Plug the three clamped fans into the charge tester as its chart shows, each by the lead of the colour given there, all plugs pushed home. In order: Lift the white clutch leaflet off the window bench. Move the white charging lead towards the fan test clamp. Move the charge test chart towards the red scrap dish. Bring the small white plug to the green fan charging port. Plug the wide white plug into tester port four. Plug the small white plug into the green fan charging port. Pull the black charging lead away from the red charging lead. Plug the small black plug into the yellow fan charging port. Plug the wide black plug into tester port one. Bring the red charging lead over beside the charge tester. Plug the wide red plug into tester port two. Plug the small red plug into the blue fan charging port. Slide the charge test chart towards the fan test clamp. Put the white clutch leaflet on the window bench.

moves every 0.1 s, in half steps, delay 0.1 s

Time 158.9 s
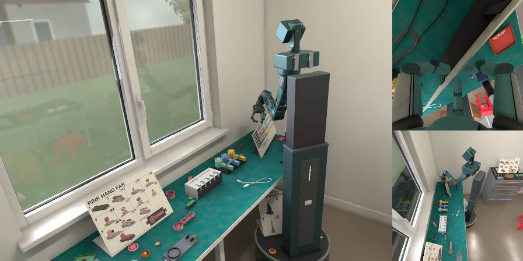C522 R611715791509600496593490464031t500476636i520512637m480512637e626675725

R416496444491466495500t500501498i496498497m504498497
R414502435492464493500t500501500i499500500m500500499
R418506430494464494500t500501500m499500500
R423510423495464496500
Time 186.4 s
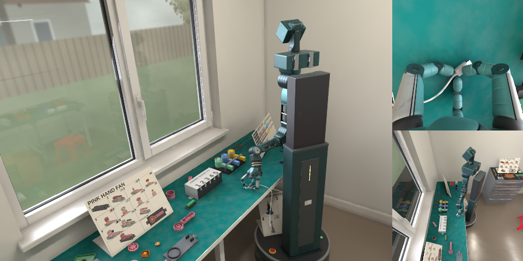C522 R557764634461592502458480589017t500484636i515508636m485509636e629691675

R502502501500500519500t500499500i496498500m504497500
R504502501500500523500i496498500m504497500
R504502501501500528500t500504498i496497497m505497497
R503504499501500522500t500510494i491495492m510494492
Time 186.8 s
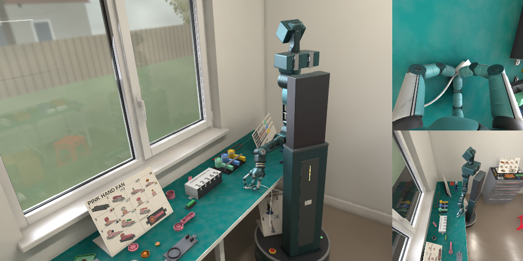C522 R558764634449586503461474589011t500486637i511506636m488507637e635691678

R499504497500500513500t500513492i487493489m514492488
hold
Ri492495494m512493491
R498504499t500509495m511494492
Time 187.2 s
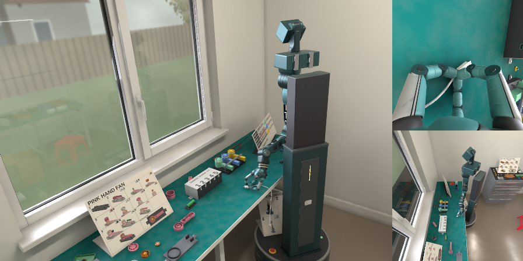C522 R558764634440580503464469588001t500490634i506503632m491505634e639691680

Rt500510494i491495493m512493490
Rm513493490
hold
hold
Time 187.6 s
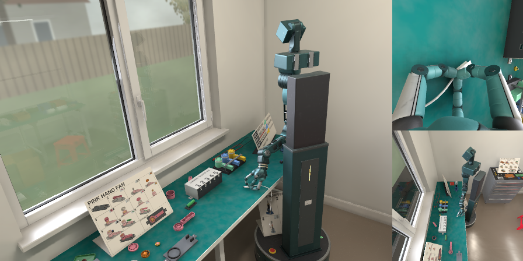C522 R558763634440580503464470588001t500490635i506503633m491505635e639691680

Rt500511493i490494492
hold
hold
hold
R498500499m514492488
